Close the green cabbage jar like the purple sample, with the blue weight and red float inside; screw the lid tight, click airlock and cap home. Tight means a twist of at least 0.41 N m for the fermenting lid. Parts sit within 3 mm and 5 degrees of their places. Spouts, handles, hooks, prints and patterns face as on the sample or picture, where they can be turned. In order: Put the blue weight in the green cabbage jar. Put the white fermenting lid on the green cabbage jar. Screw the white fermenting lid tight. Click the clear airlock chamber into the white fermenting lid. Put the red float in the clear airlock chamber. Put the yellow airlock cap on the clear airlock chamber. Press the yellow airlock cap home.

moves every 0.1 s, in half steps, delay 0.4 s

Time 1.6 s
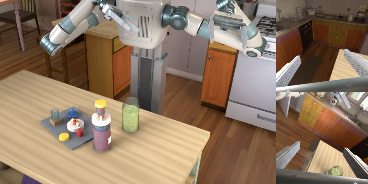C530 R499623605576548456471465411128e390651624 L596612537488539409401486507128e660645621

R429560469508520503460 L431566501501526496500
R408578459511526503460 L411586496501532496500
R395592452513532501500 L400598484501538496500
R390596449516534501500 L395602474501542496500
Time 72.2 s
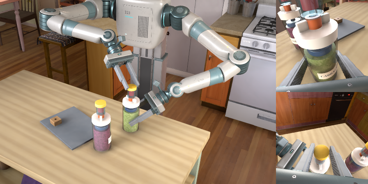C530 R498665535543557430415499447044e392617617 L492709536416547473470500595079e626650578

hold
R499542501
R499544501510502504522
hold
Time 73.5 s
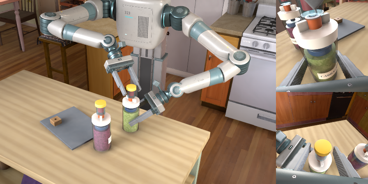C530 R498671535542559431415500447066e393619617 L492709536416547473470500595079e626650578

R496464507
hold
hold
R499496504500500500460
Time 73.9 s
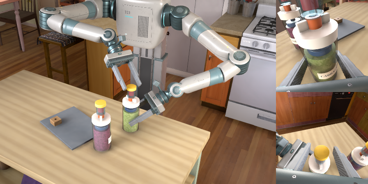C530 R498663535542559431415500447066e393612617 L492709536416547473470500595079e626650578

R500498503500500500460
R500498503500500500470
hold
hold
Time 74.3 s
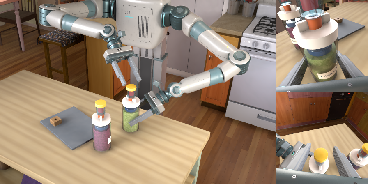C530 R498659536542559431415500447054e393610618 L492709536416547473470500595079e626650578

R499504504
R499508504
R497512503
R499512501
R499510501
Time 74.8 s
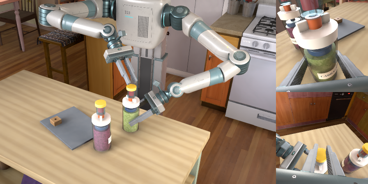C530 R498659536542559431415500447024e393610617 L492709536416547473470500595079e626650578

hold
hold
hold
hold
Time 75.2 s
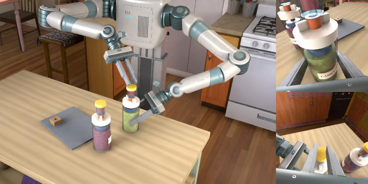C530 R498661536542559431415500447024e393612617 L492709536416547473470500595079e626650578

R499510504
R499520504
R499530504499500499500e499528499
R497542503e499532499
R497552503500500500500
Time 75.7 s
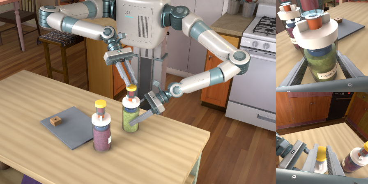C530 R498662536542559431415500447024e393612617 L492709536416547473470500595079e626650578

R499560501
R499562501
R496564501
R496564501
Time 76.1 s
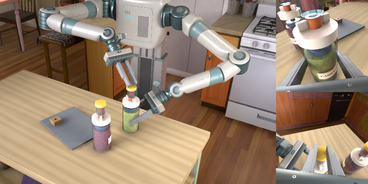C530 R498662536544556429415499447024e392616618 L492709536416547473470500595079e626650578

hold
hold
R496550501
R496536501
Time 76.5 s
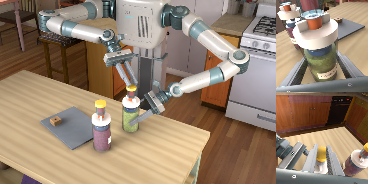C530 R498662536545552428415499447024e391619618 L492709536416547473470500595079e625650578

R496520501
R499504501514500509500e517454492
R499492501
R500482503510500507540
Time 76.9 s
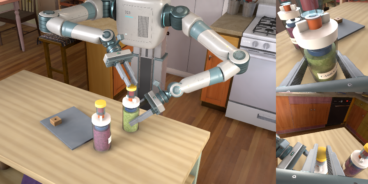C530 R498662536545553428415499447024e391619618 L492709536416547473469500595079e626650578

R499480504506500503540
R499480504503500503530
hold
R499496504
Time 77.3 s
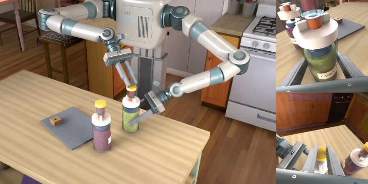C530 R498662536543558431415500447036e392613618 L492709536416547473470500595079e626650578

R500506500500500500500
R501514499
R501522499
R500526500e506520494
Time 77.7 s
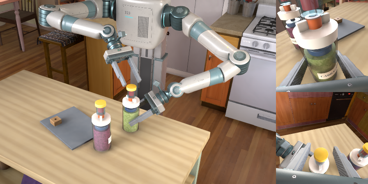C530 R498660536542559432415500447066e393610618 L492709536416547473470500595079e626650578

R499522501
hold
hold
hold
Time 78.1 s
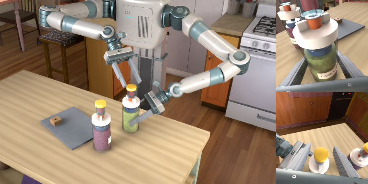C530 R498662535543559432415500447066e393613617 L492709536416547473470500595079e626650578

hold
R500498503500500500460
R500498503500500500460
R500498503500500500460
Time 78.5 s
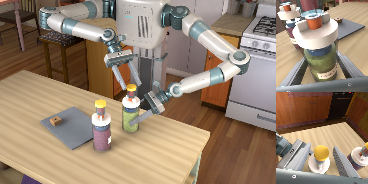C530 R498665535543559432415500447066e393614617 L492709536416547473470500595079e626650578

R500498503500500500490
R500498503500500500490
R500498503500500500490
hold
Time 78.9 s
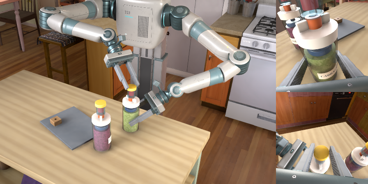C530 R498665535542559432415500447044e393614617 L492709536416547473470500595079e626650578

hold
hold
hold
R497494503
R497490503
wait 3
R499492504
R499496504497500500532 L499502504500500500539
hold
hold
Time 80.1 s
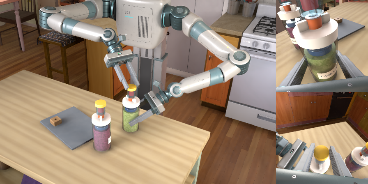C530 R498665535542560432415500447044e393613617 L492709536416547473470500595079e626650578

hold
R497500506 L503496503
R490488518 L518486507
R479470535 L538474516
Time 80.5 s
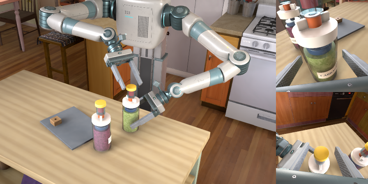C530 R498664535542559431415499447076e393613617 L492710536416547473470500595118e626650578

R467450555e457462534 L561458524
R459434569e450450544 L578446530
R456422575e450438549 L585434531
R456416575e452434554 L585428531
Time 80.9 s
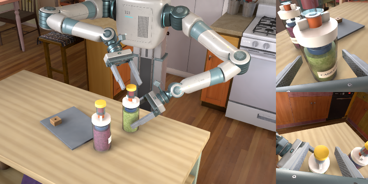C530 R497663537542559431415499447076e392613618 L494708537416547473470500595118e628648579

R460420565e457438551 L573432528e552402538
R467432555e466446545 L561440524e540410531
R476452538 L541458518e527432521
R486472523 L523476511e511458509
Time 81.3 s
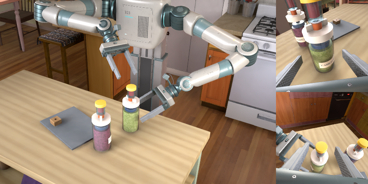C530 R490651548542559431415499447076e384604625 L508698541416547473470500595118e638637586

L510490507
L501496504
hold
hold
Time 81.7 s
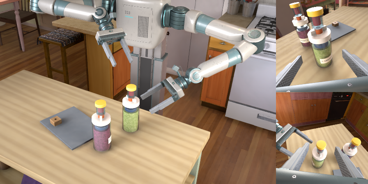C530 R487643554542559431415499447076e379597631 L515692543416547473470500595118e644626590

hold
hold
hold
hold
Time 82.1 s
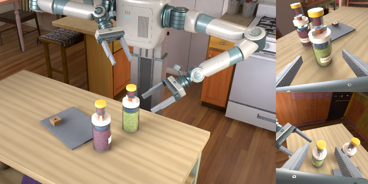C530 R487643554542559431415499447076e379597631 L515692543416547473470500595118e644625590

hold
hold
hold
hold
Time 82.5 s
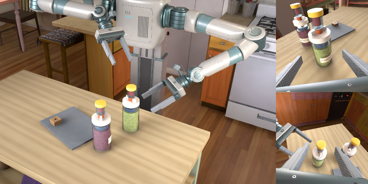C530 R487643554542559431415499447076e379597631 L515692543416547473470500595118e644625590

hold
hold
hold
hold
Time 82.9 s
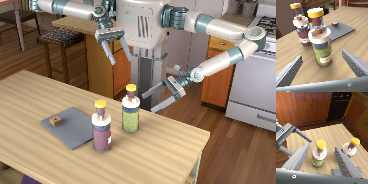C530 R487643554542559431415499447076e379597631 L515692543416547473470500595118e644625590

done
